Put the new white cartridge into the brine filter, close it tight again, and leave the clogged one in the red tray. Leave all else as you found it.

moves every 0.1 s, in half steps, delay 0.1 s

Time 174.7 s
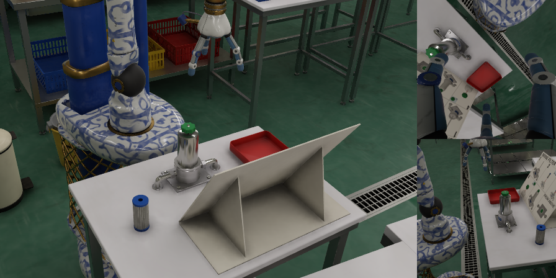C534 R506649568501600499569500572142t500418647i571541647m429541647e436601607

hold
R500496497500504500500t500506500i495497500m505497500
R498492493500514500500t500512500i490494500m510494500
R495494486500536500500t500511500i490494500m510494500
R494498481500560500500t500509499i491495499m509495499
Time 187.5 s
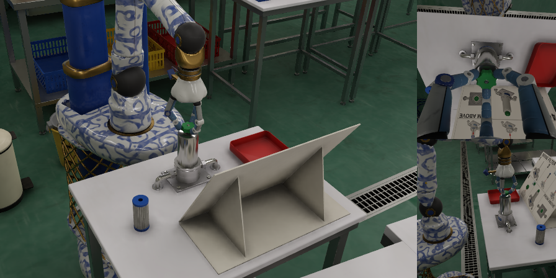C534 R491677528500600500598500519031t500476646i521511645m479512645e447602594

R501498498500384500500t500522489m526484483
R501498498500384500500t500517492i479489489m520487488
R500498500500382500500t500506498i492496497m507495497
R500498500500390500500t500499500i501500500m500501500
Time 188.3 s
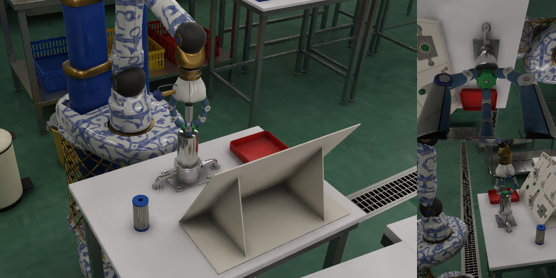C534 R491676527500600500495500600037t500474646i523512646m477513646e447602594

Rt500497500
hold
Ri502501500m498501500
Rt500499500i502502500
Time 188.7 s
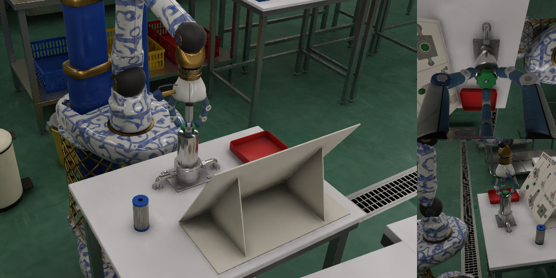C534 R491676527500600500495500600045t500470646i527515646m473515646e447602594

Rt500499500
Rt500499500
Rt500499500
Rm499501501
R500500500500528500500
R500500500500574500500
R500500500500606500500
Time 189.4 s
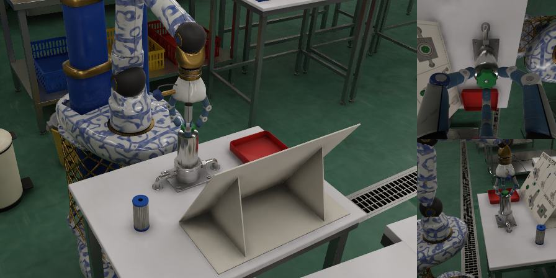C534 R491676527500600500504500600047t500468646i527516646m472516647e447602594

R500500500500616500500
R500500500500616500500
R500500500499616502500
R500500500499616502500
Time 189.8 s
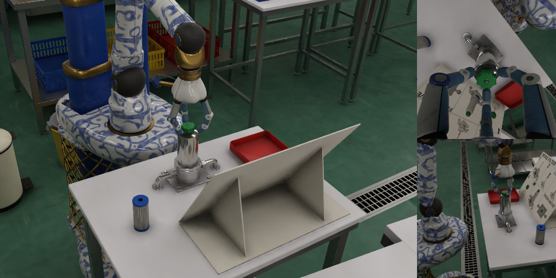C534 R491676527500600500584500554048t500468646i527516646m472516647e447602594

R500500500500616500500
R500500500500618500500
R500500500500618500500
R500500500500616500500
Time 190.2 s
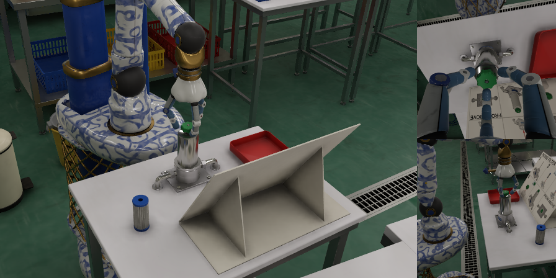C534 R491676527500600500594500467048t500468646i527516646m472516647e447602594

R500500500500616500500
R500498500500616500500
R500498500500616500500
R500500500500616500500
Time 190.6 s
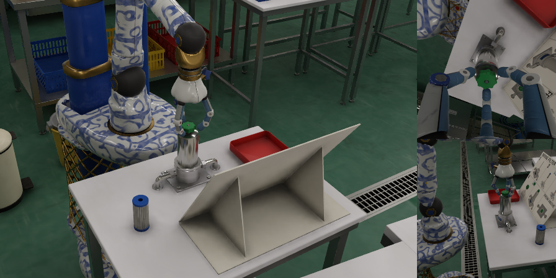C534 R491676527500600500544500410048t500468646i527516646m472516647e447602594

R500500500500616500500
R500500500500616500500
R500500500500616500500
R498500499499616502500
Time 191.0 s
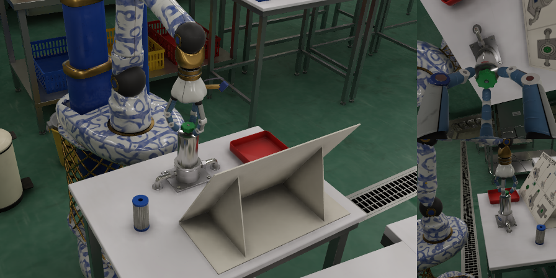C534 R491676527500600500447500415048t500468646i527516646m472516647e447602594

R498500499499616502500
R500500500500618500500
R502500501500618500500
R500498500500616500500t500504501i497498501m505497500
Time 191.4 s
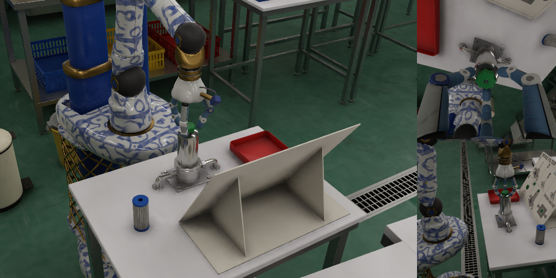C534 R491677527500600500402500478048t500468646i527516646m472516647e447602594

R500498500499616502500
R500500500499588502500t500504500i496498500m505497500
R500500500500542500500t500505500i495497500m505497500
R500500500500484500500t500505498i494497498m506497498
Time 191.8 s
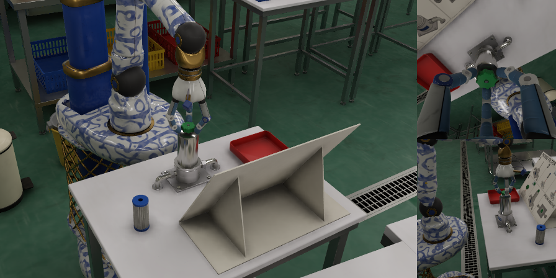C534 R491676527500600500417500556040t500472647i525514647m476514647e447602594

R500500500500426500500t500514495i484490493m516490492
R500500500501392498500t500520490i476486486m525486485
R498498499501384498500t500520491i476485486m526487485
R498498499500384500500t500520491i476485485m527488485
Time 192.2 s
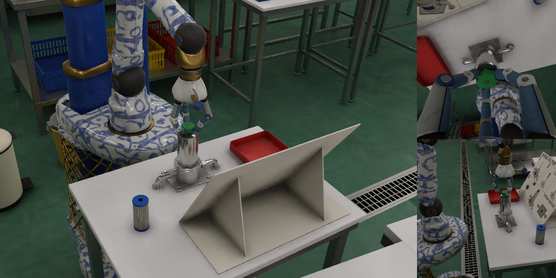C534 R491677527500600500400500504032t500476646i520513646m478511646e447602594

R498498499500384500500i476484485m528488484
R498498499501382498500t500519491i477485486m527489485
R498498499501382498500
R500498500500384500500i478485486m526490486
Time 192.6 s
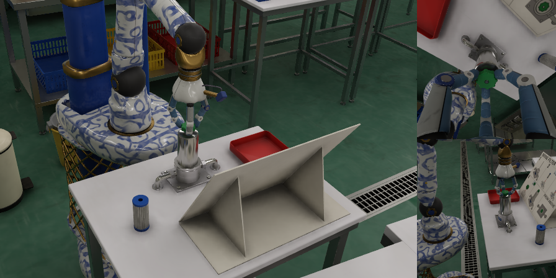C534 R491677528500600500435500424031t500476646i520512646m479510646e447602594

R500498500500384500500
R500498500501384498500
R501498498501384498500
R501498498501382498500
